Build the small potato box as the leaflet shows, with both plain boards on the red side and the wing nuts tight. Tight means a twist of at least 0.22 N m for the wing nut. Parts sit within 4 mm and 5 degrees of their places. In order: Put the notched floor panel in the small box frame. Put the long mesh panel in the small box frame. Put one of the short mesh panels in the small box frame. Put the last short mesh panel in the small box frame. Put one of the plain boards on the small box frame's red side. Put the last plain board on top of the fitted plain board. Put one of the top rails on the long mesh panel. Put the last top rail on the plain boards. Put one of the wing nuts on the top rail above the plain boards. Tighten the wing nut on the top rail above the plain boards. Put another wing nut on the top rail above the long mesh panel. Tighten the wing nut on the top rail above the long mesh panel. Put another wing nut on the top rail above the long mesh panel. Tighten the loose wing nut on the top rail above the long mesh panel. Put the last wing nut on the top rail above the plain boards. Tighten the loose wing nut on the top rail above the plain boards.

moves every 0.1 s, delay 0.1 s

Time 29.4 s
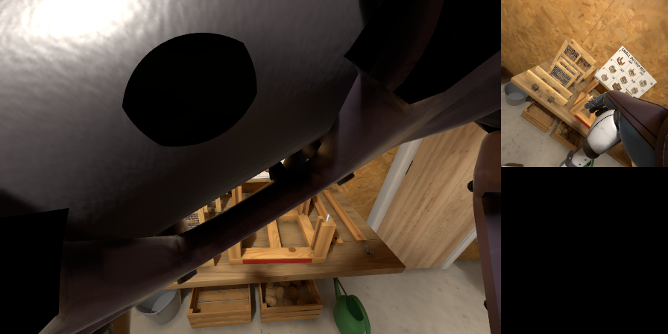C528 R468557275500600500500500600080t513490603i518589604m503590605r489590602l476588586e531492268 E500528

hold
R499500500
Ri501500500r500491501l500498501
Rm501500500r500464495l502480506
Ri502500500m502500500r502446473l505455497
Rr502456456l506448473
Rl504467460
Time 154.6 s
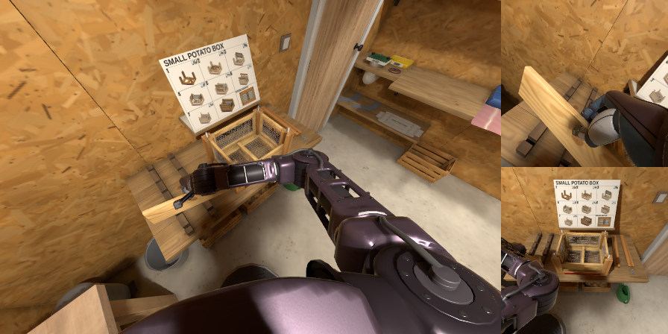C555 R449625315484598487435499576005t517533604i519552606m504549606r490547601l478546591e540584315 E489554

R520449527503497502500
R526458536505495503500t497531483i497478490r501496499
R529470543507494504500
R532479548508494504500
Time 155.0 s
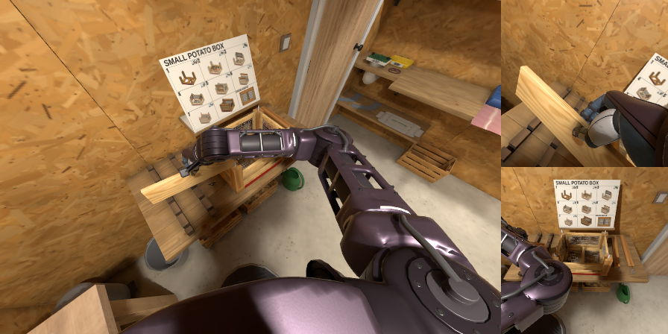C555 R458605329481598492430492571005t516532604i520551606m504549605r490547602l478546591e553572318 E489554

R533486550508494504500
R533487551508494505500e532488493
R534489549509495506500e528487493
R536492547509495506500e524493492
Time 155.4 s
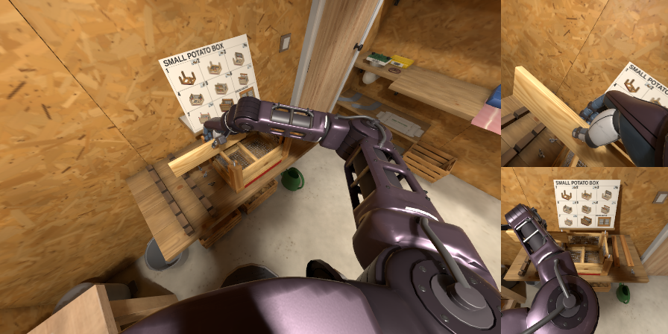C555 R473599352474597502425479563005t516531604i520550606m504549605r490547602l478546591e567566315 E489554

R542497541510496507500t497532482i497480490r500495498e528500487
R549504532511499509500
R555513521511501511500
R558520510512502512500
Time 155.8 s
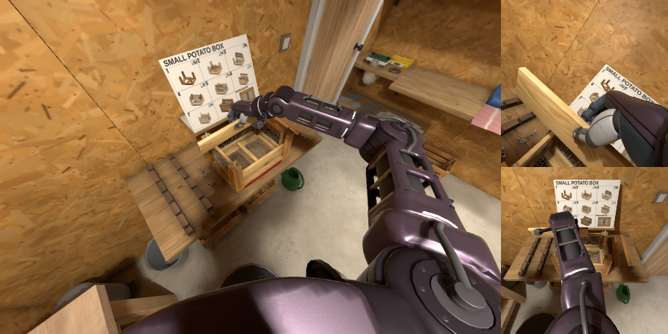C555 R493599369462591515427460556005t514532604i515550605m503548605r490546601l478546591e581569307 E489554

R555523503511504512500
R549524500509504511500
R534523499507503508500
R517522499504502504500t498532482i502479490
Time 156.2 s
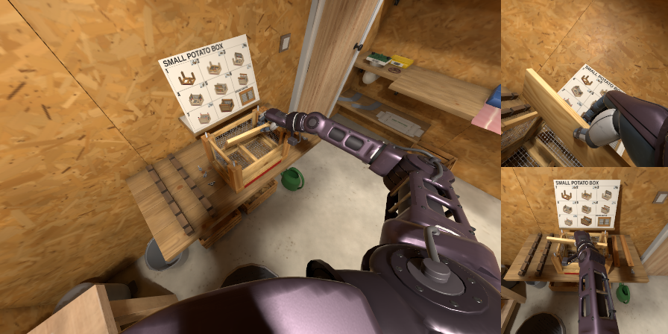C555 R516610372447579531439440552005t514532604i514550605m503548605r490545601l478546591e590583293 E489554

R504515499
R499506499501500500500
Rt497532482i498481491r501494497
hold
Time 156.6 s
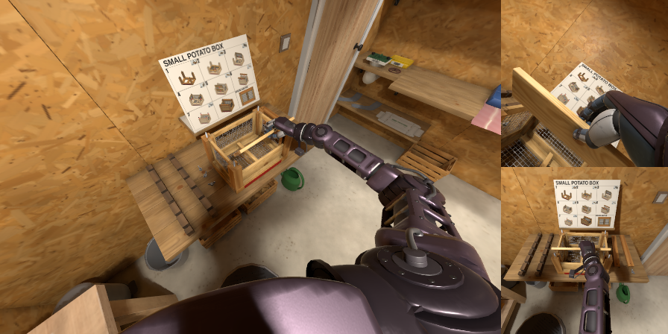C555 R518614372447578532440438551006t514530605i520549605m504548605r490547602l478546591e589587290 E489554

hold
hold
Ri502480491r501496498
R498498498
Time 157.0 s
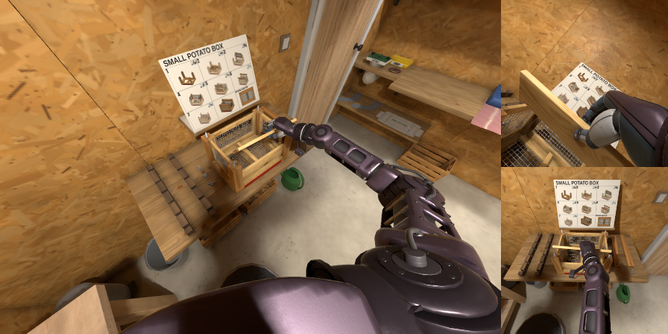C555 R518614372447578532440438551005t512531604i514550605m503548605r490546601l478546591e589587291 E489554

R498497498
Ri499482492
hold
Rt500534482i497484493m500490495
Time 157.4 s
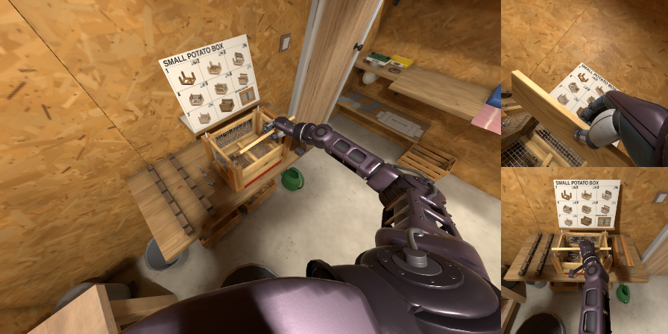C555 R518614372447578532440438551006t512529605i522548605m504548605r490547601l478547591e589587291 E489554

R499501499499500500500i493489495m500491496r500495498
R499508500498501499500
R499515500496502499500t504536481i496487494
R499516499496502499500t504534482i498483492m501490495r500494497
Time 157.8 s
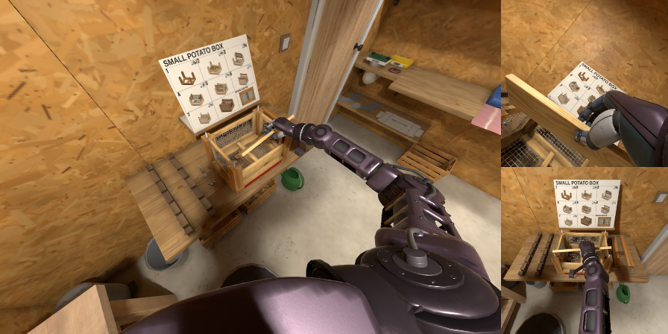C555 R518618372448580530441440554006t510530604i518549605m503548605r490547601l477547591e588588291 E489554

R499514499496501499500
R499507499498501499500
R499501499
hold
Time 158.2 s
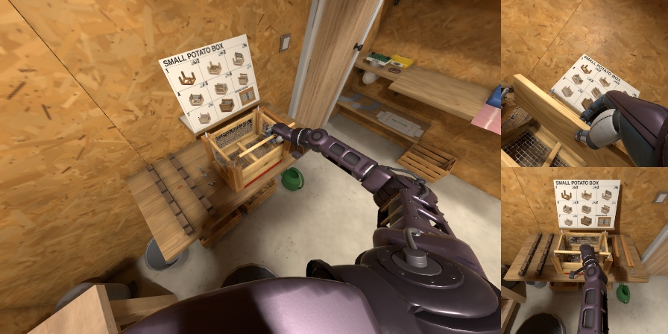C555 R518622372449581528441443557006t510530605i517549605m503548605r489547601l478546591e587589291 E489554

hold
Rt505534482
hold
R499499498501497501500
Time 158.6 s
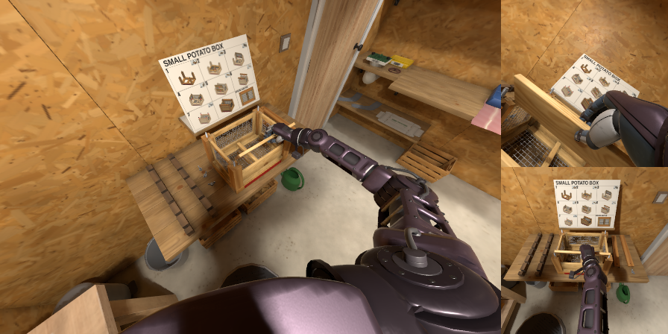C555 R518622372449581528441443557006t511530605i517549605m503548605r489546601l478546591e587589291 E489554

R500499498502492504500
R500500498502493504500
R499500498501497502500
hold
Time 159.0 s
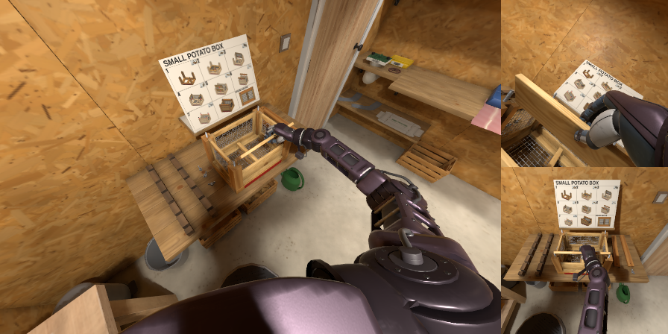C555 R518622372443578526439439551006t511530605i517549605m503548605r489546601l478546591e585593290 E489554

hold
R499498499500500500500
Rt506534482
R501500497
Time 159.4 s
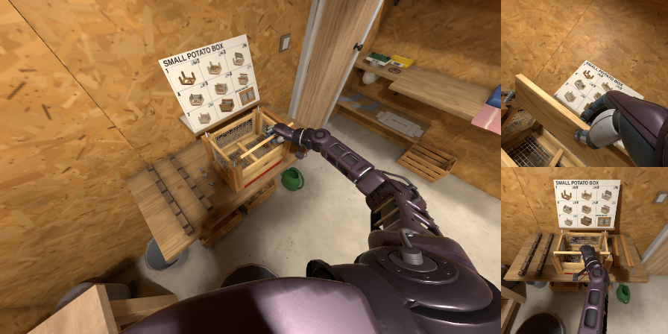C555 R518622372443578525439439551006t511530605i517549605m503548605r489546601l478546591e585593291 E489554

R502502495501499499500
R503503494
R503503494
R501502495500499500500
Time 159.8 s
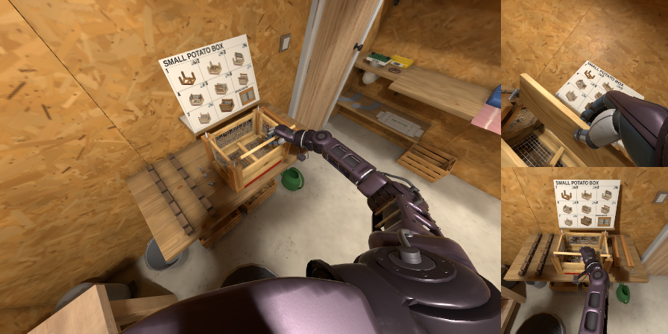C555 R520623370444579525438439550006t512530605i517550605m503547605r489545600l478546591e586593289 E489554

R499501496i499481491
R499501496500501500500
R500501496499502501500
R501501495499502501500
